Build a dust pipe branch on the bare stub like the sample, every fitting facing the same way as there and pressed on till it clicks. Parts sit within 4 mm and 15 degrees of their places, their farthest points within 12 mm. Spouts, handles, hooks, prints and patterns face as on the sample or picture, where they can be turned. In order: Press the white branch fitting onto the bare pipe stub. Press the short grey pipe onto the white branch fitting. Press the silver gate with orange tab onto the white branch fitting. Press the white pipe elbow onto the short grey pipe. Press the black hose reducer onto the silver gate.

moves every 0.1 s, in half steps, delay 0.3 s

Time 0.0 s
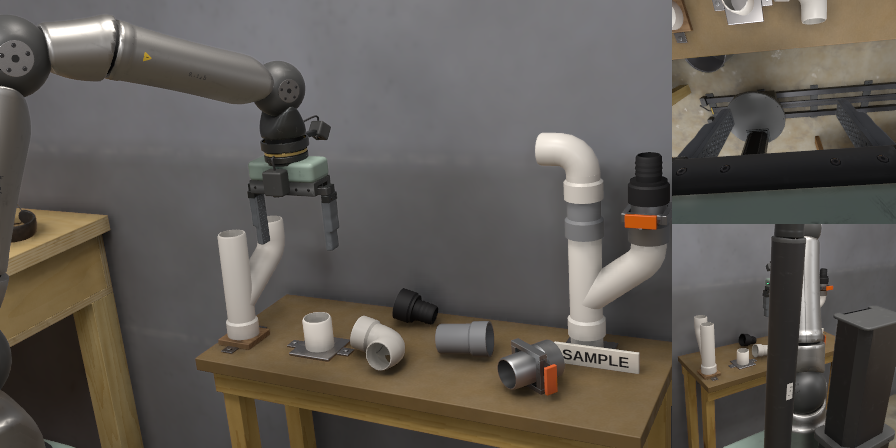C517 R473603563500600500587500450110e397520521

hold
B500496500
B500486500
B500473500
B500460500
B500450500
B500443501
B500440501
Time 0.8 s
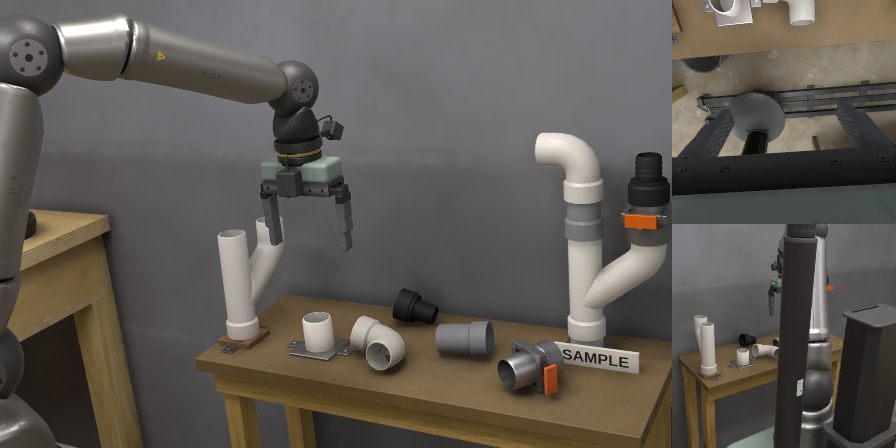C517 R480603559500600500587500450110e402520518

B499440500
B499444500
B500450500
B500460500
B500471500
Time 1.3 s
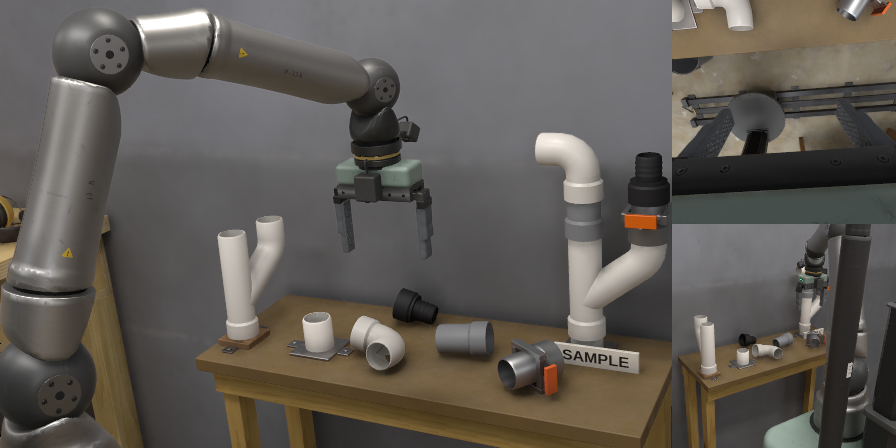C517 R508603542500600500587500450110e429520502

B500484500
hold
hold
hold
hold
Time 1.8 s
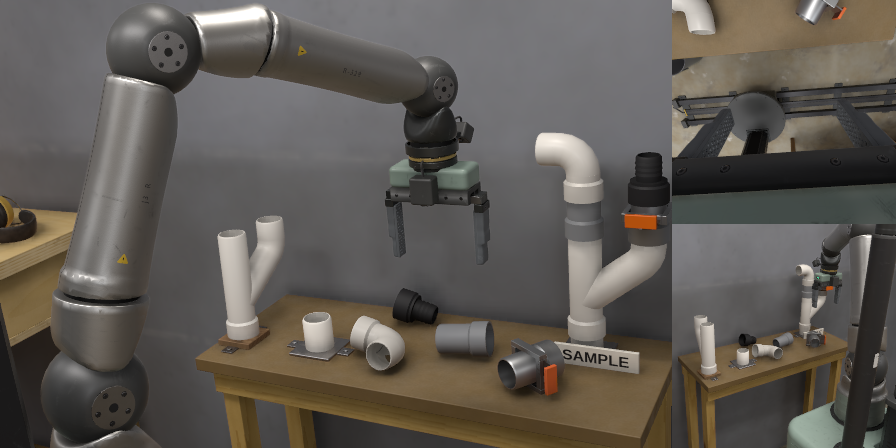C517 R523603534500600500587500450110e446520492

hold
R499506508501504502500
R498512523501512504495
R496522539501520507500
R495530553502528509495
R492540572505538512500
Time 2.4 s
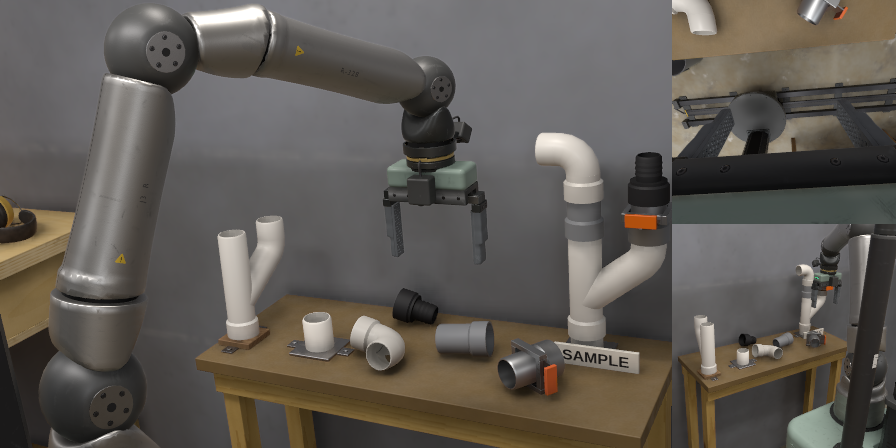C517 R522604535500600500586500449110e446520492

R492546587506546513494
R491552596506550516500
R490554599506550516495
R492554597506550516500
R492552597507552518494
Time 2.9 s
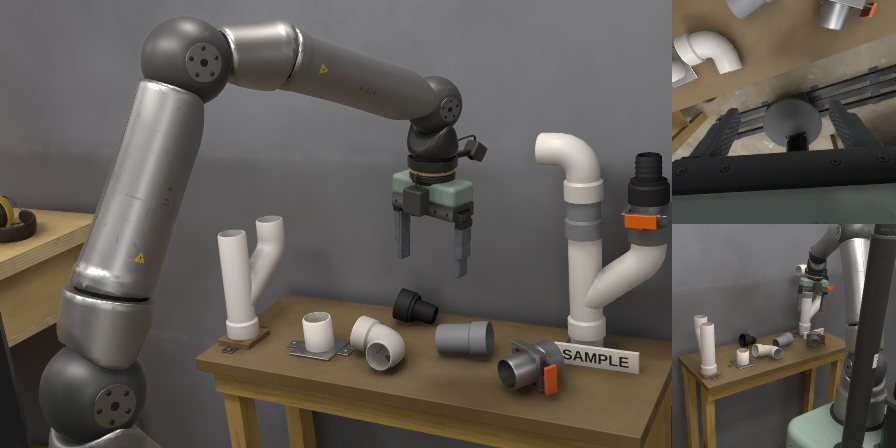C517 R521613552491599505566510425094e454526502

R490552599507552518500
R492552600507552515495
R495552600507552515500
R493552599506550516494
R495552598506550516500
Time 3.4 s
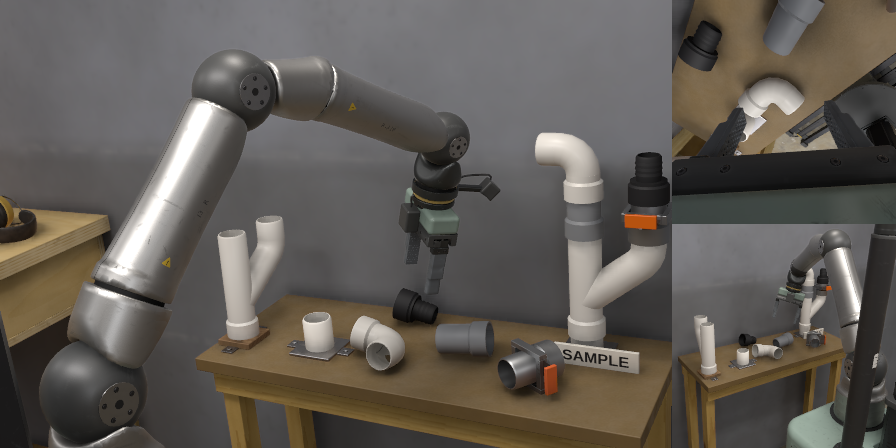C517 R518628580479596517519521404083e464538517

R494548593507548515497
R495540579507542512500
R497532565505534509500
R500522544504524507500
R499512527504514505500
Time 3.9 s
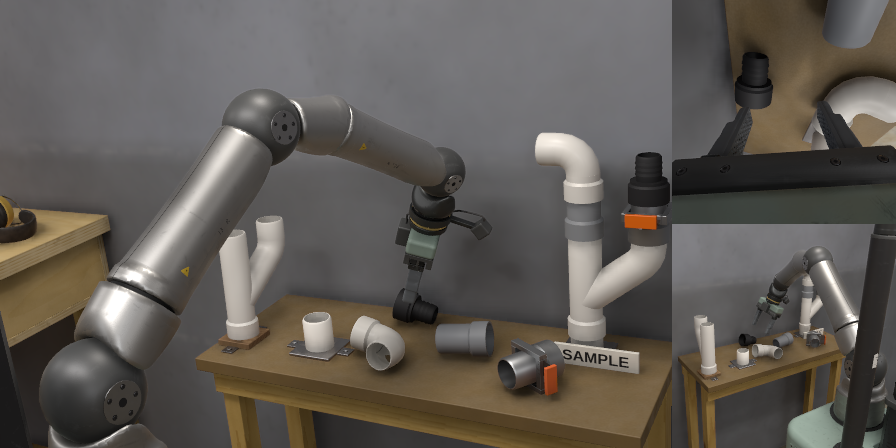C517 R516642607477592533469525408069e469553531

R499504511
hold
R501500502500500500500
hold
hold
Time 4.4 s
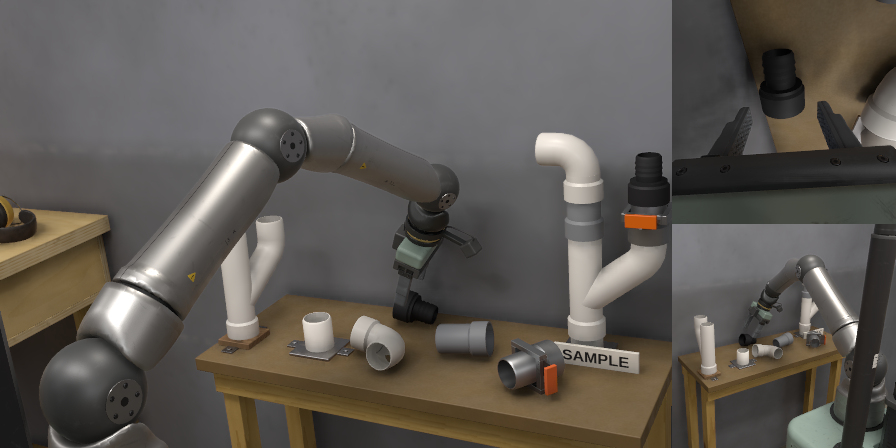C517 R516648618478589540450525417069e470559536

R498508501
R497518505
R493530514
R491538518
R491538515
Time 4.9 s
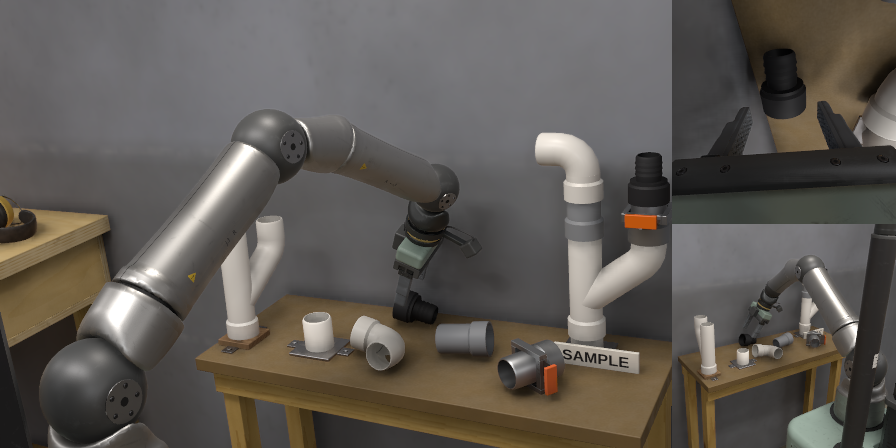C517 R516649618478589540450525417069e470560536

R493532514
R496520511
R497514505
hold
hold
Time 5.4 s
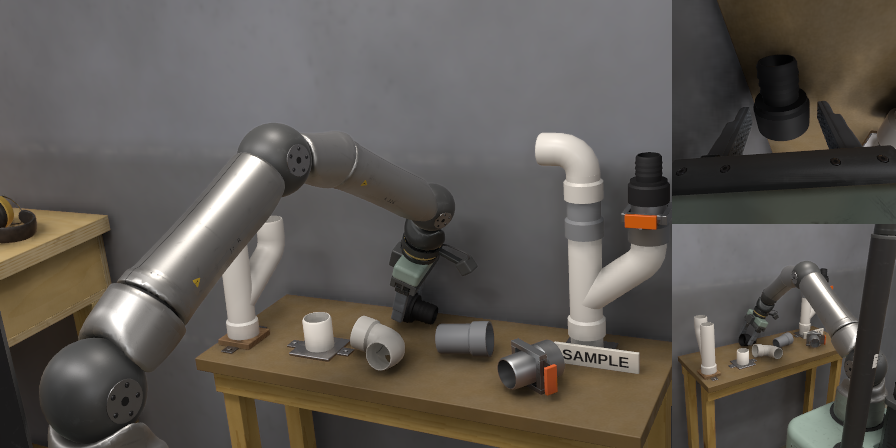C517 R514658622478589540450525417069e471565540

R500498500500500497460
R500500500500500497460
R500500500500500500460
R500500500500500500490
R500500500500500500490
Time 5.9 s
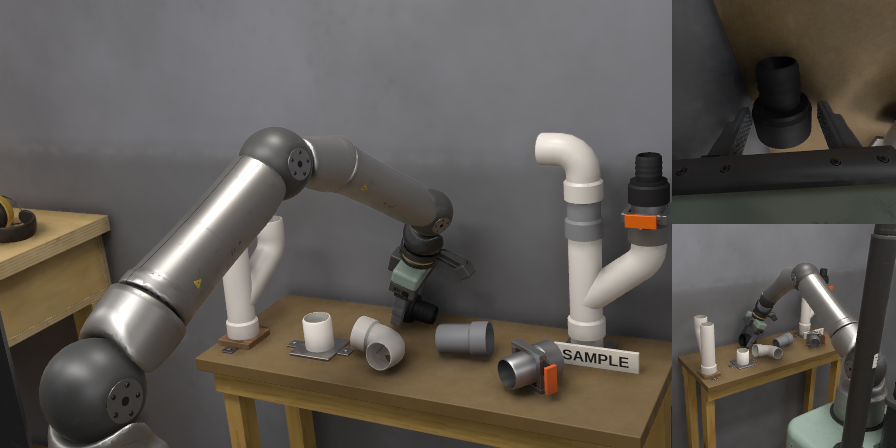C517 R513659623479589540450525417069e470566540

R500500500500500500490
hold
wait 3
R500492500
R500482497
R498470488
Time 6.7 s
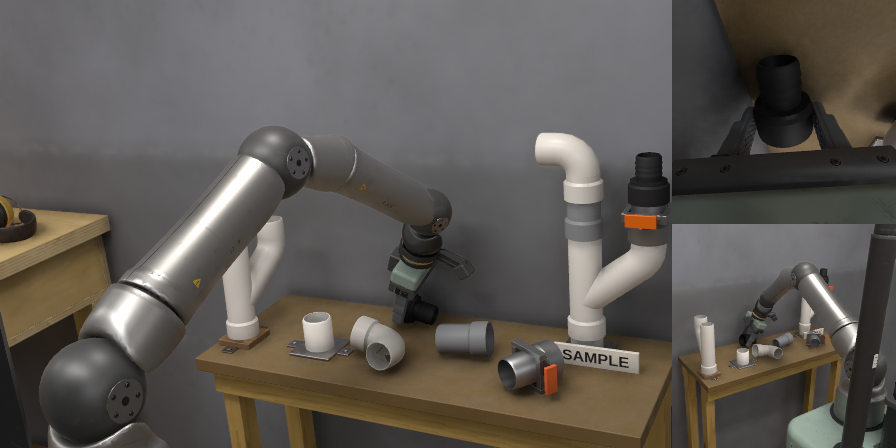C517 R513659623479589540450525417057e470566540

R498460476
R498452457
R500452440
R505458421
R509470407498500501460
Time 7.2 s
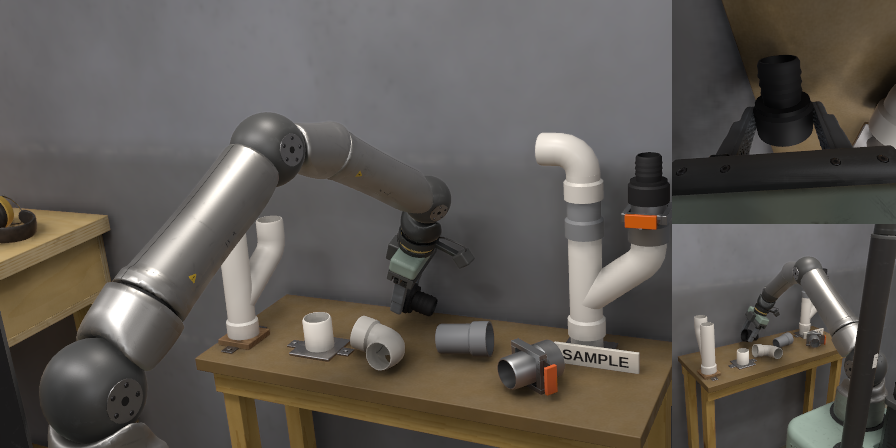C517 R513652619480589540450526417058e469561538

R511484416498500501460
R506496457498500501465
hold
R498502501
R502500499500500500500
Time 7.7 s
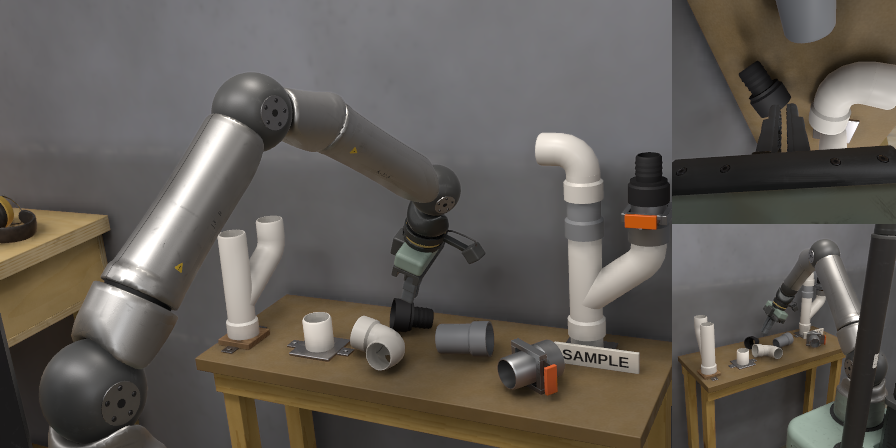C517 R515643598479589540450525417000e467545525

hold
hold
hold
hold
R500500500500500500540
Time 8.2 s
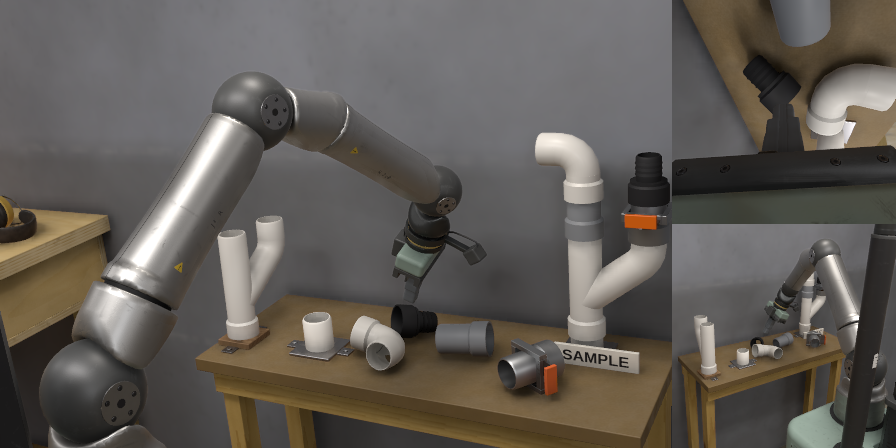C517 R515644597479589540450525417000e467545524

R500500500500500500540
R500500500500500500540
R500500500500500500540
R500500500500500500530
hold
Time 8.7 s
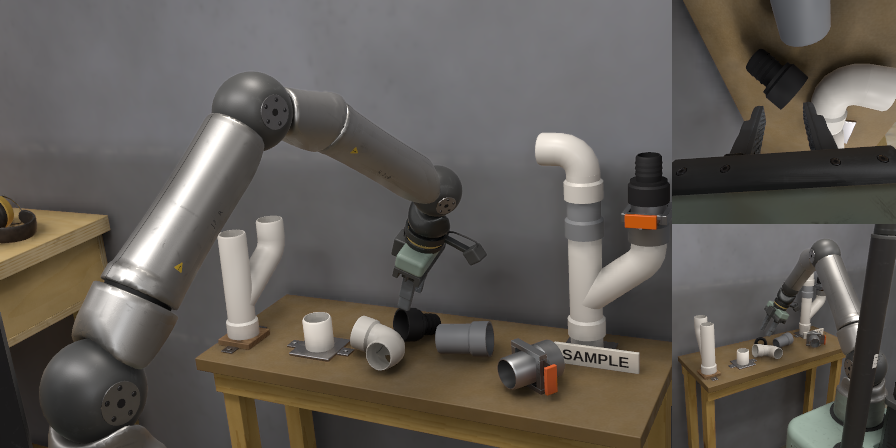C517 R515644598479589540450525417051e467545524

hold
hold
hold
R490496500499496496500
R476490499500490490497
R456482500500484482500
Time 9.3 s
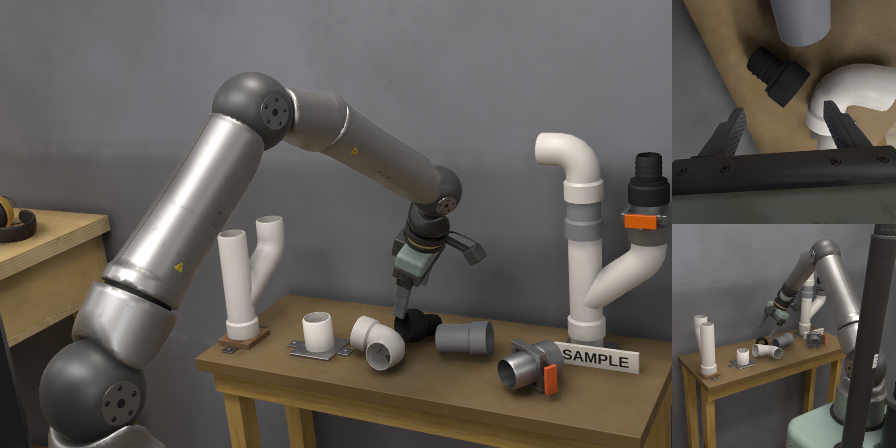C517 R515644598479589540450525417082e467545524

R440476500500478474497
R420468501499470467500
R408464501498464460500
R400460502498462457500
R399458503498462457497
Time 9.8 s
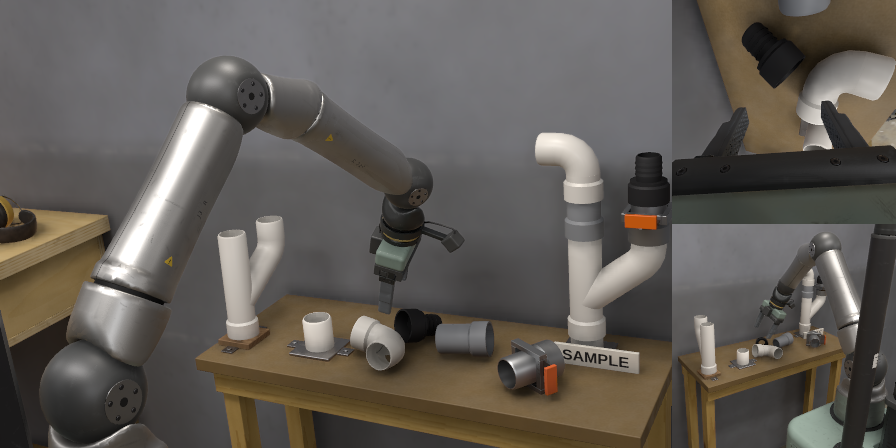C517 R506640598487592538464531412077e459538522

R399456503498462457500
R399456503497462456500
R399456503497462456500
R397458504497462458500
R400458507498462457500
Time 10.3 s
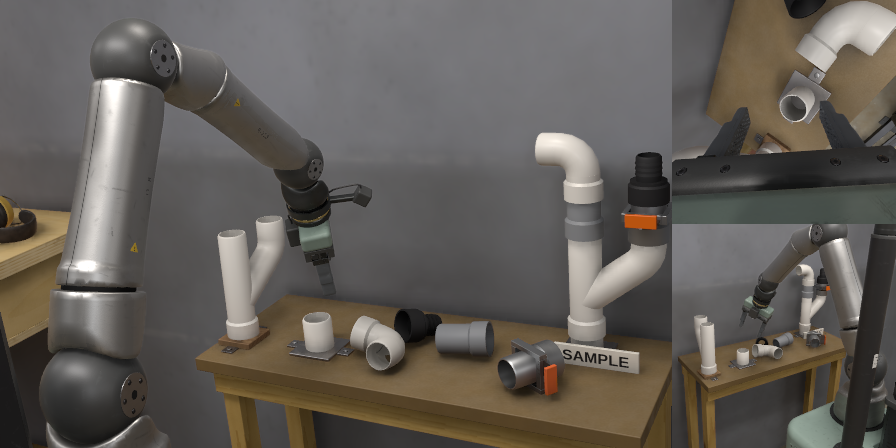C517 R478629598511593536512535407074e433524512

R401458514498460457500
R403460520498462460500
R412466528499468462500
R430480534499474467500
R448494538499480477500
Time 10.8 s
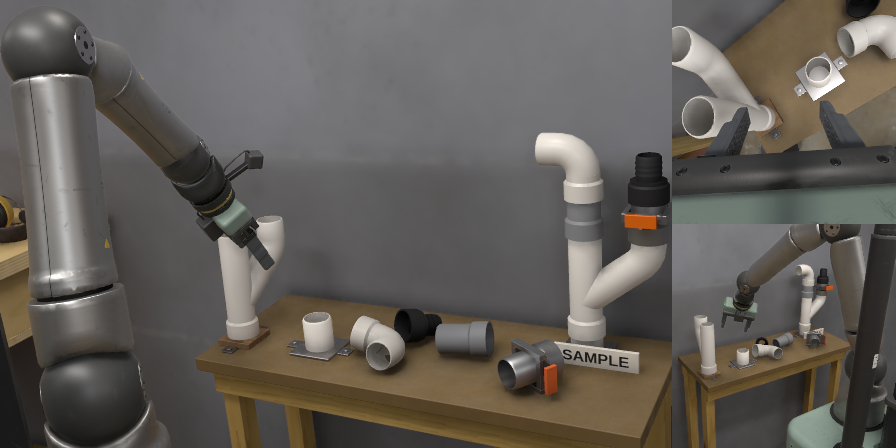C517 R450617600534583544557519420074e414518501

R471506534500488487500
R489514527499494493500
R501516520
R505512512
R504506505
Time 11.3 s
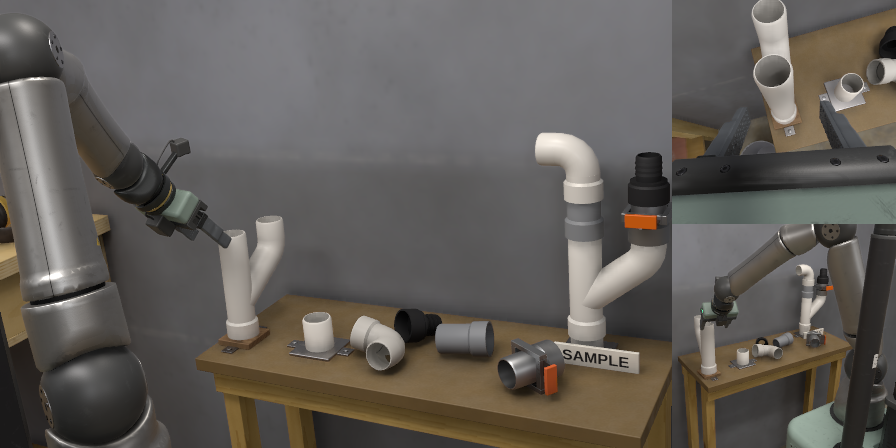C517 R433612609543574552576501435074e406520503

hold
hold
R505508503
R512518511
R518530522
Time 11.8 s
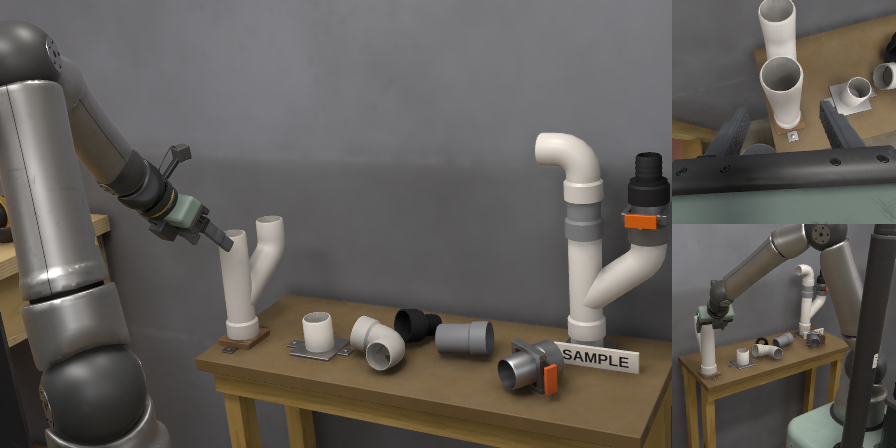C517 R433615612544573552576500435074e404521507

R524538529502500499500
R527544532
R525546531
R526540528500498500500
R520532525
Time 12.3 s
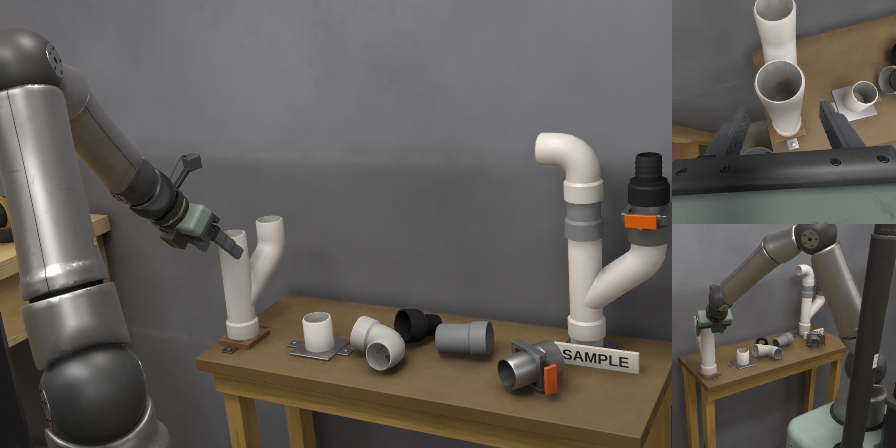C517 R437621616544573552576500435074e401525514

R513522515
R506512511
hold
hold
R499500498500500500460
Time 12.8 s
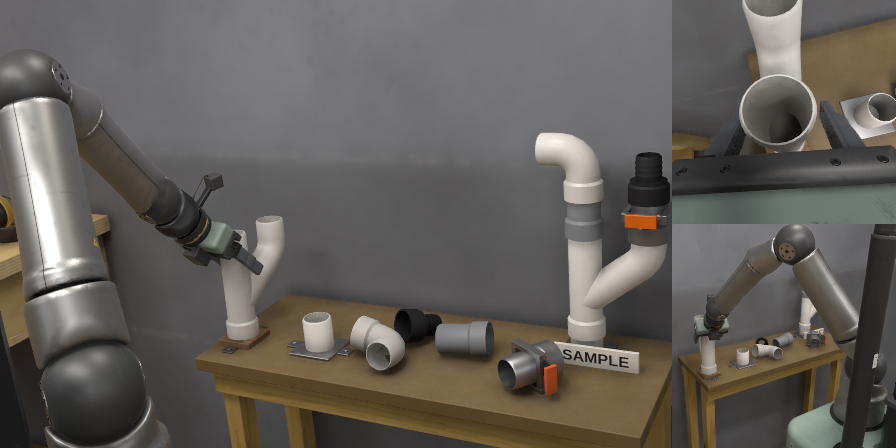C517 R443631623544573552577500436074e399531525

R500500500500500500460
R502500499500500500460
R502500499500500500490
R500500500500500500490
R500500500500500500490
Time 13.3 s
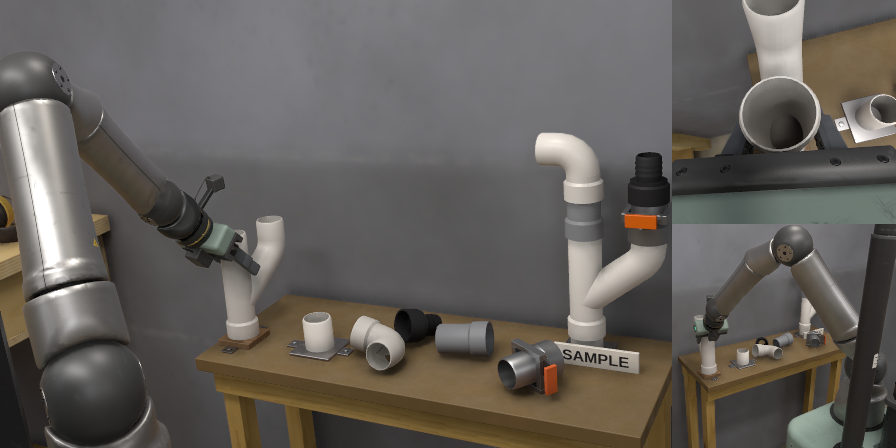C517 R443632624544573553577500436049e399532526

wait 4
R500492500
R500480500
R502466499500502500500
R502456499500504500500
R508448494502512499500
R514448486502522499500
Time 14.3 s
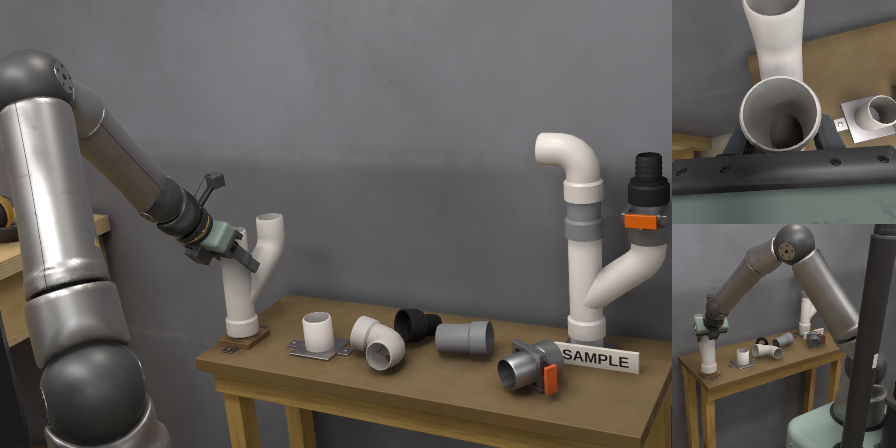C517 R443630624544573553577500436050e401531524

R523460478500532500500
R534474475499542498500
R543488470500552497500
R547494466500558497500
R552498462500558497500
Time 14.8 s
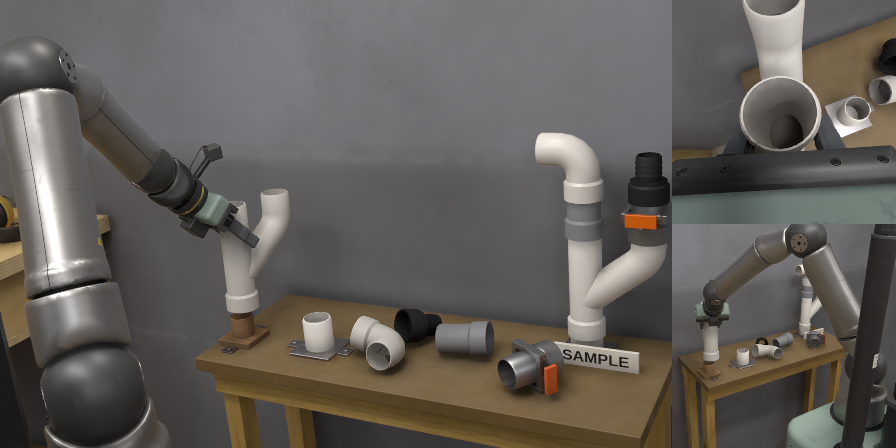C517 R447617621552573545565500424050e404527519

R553500464500558497500
R553500464500560497500
R553500464499560498500
R552500465500558500500
R551502468500554497500
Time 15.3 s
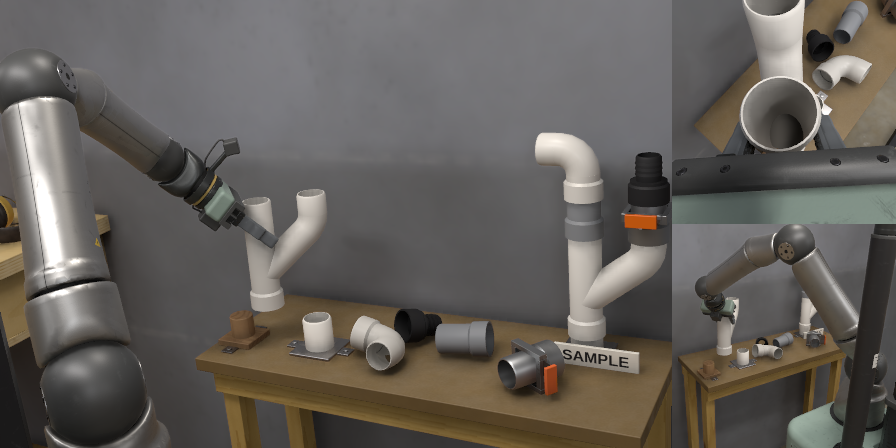C517 R460616611569572511516499401050e401532526

R547504472500548497500
R538504477499540498500
R527502483500526500500
R516500492500516500500
R507498496
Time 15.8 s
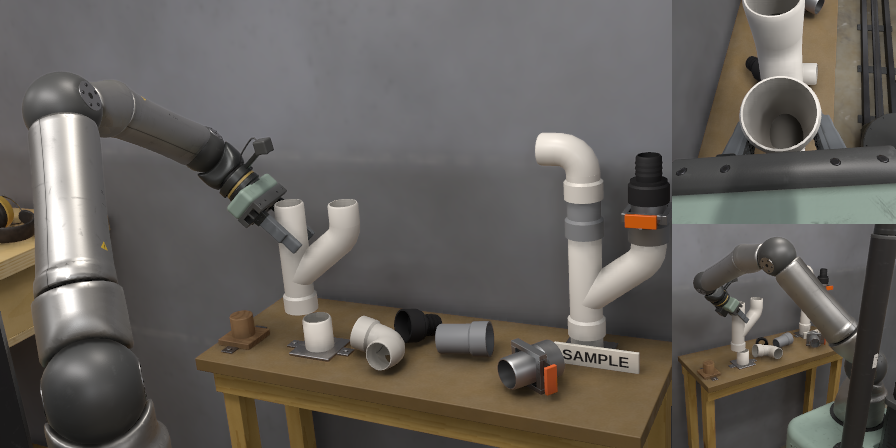C517 R474616602565571474463500407050e405541539

hold
R499500498499500498500
hold
hold
R500502500
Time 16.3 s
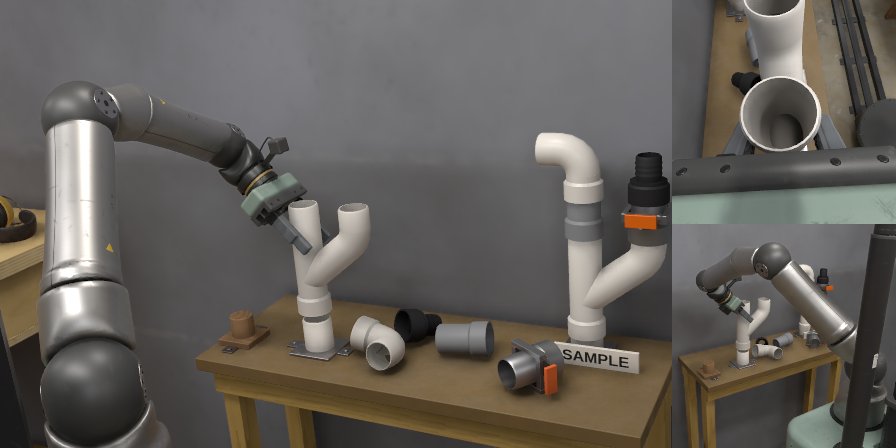C517 R479616599561571464450499413050e408544542

R501508502
R501514502
R501520502
R500526500
R500530500
